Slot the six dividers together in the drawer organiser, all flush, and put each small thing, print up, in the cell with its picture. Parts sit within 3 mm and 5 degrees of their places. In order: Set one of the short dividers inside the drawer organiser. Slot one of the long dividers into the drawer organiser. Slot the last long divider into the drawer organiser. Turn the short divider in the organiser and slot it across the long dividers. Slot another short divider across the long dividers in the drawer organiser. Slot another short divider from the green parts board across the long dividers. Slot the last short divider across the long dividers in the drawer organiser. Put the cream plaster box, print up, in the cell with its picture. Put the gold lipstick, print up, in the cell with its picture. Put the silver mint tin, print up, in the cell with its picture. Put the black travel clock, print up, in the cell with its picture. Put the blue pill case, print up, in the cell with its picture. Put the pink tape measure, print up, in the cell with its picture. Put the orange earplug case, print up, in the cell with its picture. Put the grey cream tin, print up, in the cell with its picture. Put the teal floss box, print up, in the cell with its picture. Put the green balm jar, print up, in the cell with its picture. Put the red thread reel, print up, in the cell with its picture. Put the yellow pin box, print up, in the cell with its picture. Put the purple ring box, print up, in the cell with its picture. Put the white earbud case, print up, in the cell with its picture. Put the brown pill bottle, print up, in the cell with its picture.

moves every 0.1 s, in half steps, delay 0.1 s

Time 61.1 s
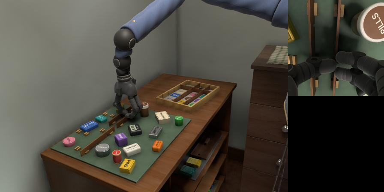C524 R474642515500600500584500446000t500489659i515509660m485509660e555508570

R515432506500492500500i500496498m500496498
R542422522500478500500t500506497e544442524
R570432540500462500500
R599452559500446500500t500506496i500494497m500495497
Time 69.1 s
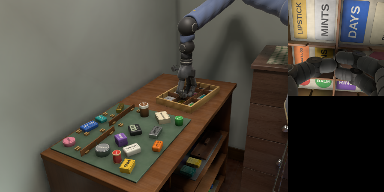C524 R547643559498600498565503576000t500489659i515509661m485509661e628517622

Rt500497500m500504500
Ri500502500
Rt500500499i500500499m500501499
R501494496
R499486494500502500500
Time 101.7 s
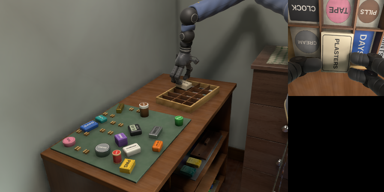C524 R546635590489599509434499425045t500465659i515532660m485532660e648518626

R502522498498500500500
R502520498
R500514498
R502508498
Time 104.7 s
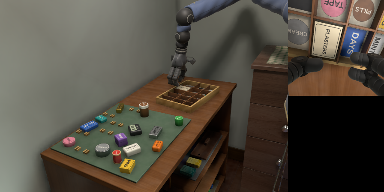C524 R538634585488599505451499413040t500468659i515531661m485531661e642517625

R384492436497414494500t500502500i500497500m500497500e375472459
R382496434499414496500t500502500i500497500m500497500e372476452
R382494434501412496500e367480442
R383496434501412496500t500504500i500496500m500496500e367482432
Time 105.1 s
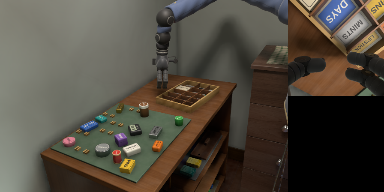C524 R513633573492600498511499401032t500472659i515526660m485526660e616510616

R381496432502412498500t500501499i500499499m500499499e370482424
R381496432502412498500t500501500i500499500m500499500e374506425
R383496432504412497500i500499500m500499500e377514418
R385498433504414499500e379504404
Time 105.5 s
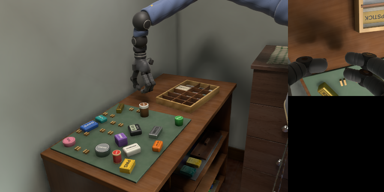C524 R487632559498600496569499428027t500474658i515524660m485524660e588507601

R394502438506420499500t500501500i500499500m500499500e391498400
R408508447504430501500i500500501m500500501e406500406
R436516463504450501500i500501500m500501500
R465514479503472504500
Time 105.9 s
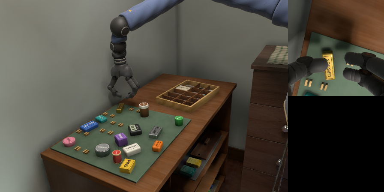C524 R466634547501600499597499475026t500475659i515523660m485524660e565506580

R487508492501488504500
R498500498500496502500
hold
Rm500499500
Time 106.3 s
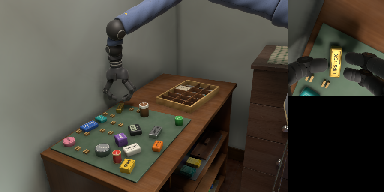C524 R463636545500600500599500484027t500475659i515524660m485524660e560507575

hold
R502502498
R502512498
R502520498500500502500
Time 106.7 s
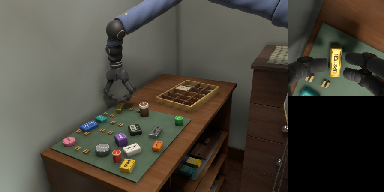C524 R463637545500600500599500483026t500475659i515524660m485523660e560507575

R502524498e497532510
R502520498e495538511
R502516498e497536510
R502510498e497528507
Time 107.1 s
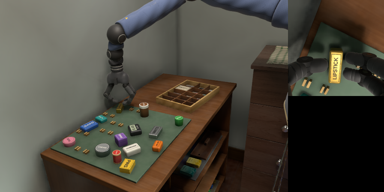C524 R463642545499600500599501483026t500475659i515524660m485523660e560512577

hold
hold
hold
Rt500505500i500495500m500495500
hold
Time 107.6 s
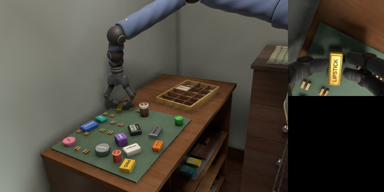C524 R463643545499600500599501483026t500475659i515524660m485523660e560514578

Rm500495500
Rt500503500i500495500m500495500
Rt500498500i500499500m500499500
Rt500500499i500499499m500498499
Rt500503497i500498498m500498498
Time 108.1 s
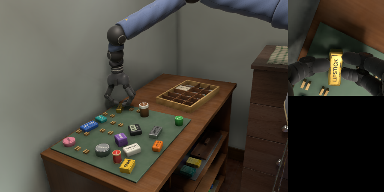C524 R463643545499600500599501483018t500478660i515519660m485519661e560514578

Rt500506497i500496498m500495498
hold
hold
R502492498
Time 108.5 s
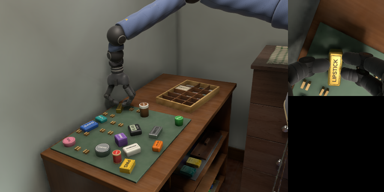C524 R463643545499600500599501483018t500478659i515519660m485519660e560514578

R500482498
R504464499500498500500
R512440500500494500500
R543436506504480499500
